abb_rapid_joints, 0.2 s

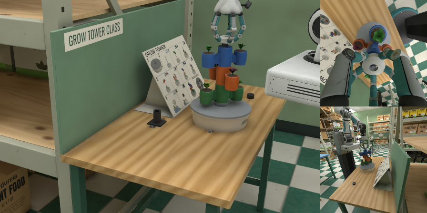R joints 14 6 120 0 54 -120, 472 -103 350, 0 1 -100, -27 96 1, 51, tips 0 -34 146, 32 -10 146, 20 28 146, -20 26 146, -32 -10 146. Torso joints 713. Base. Camera -259 1232 655, 57 -73 -37, -78 -62 2
MoveAbsJ [14.3,5.8,120.1,0.4,54.4,-120.3], vmax, fine, tool0;
g_MoveTo 50.9;
Set_thumb [0.0,-33.6,146.3];
Set_index [31.7,-10.4,146.0];
Set_middle [19.5,27.6,146.2];
Set_ring [-19.9,26.3,145.7];
Set_little [-31.8,-10.3,146.0];
Set_torso [712.8];
Set_base [0.0,0.0,0.0];

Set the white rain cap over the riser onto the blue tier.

MoveAbsJ [14.2,6.6,120.8,0.1,52.4,-120.0], vmax, fine, tool0;
g_MoveTo 36.3;
Set_thumb [0.0,-17.6,139.8];
Set_index [10.6,-2.6,136.0];
Set_middle [6.7,7.7,136.3];
Set_ring [-8.4,8.6,136.7];
Set_little [-9.9,-4.8,135.9];
Set_base [0.0,0.1,0.0];
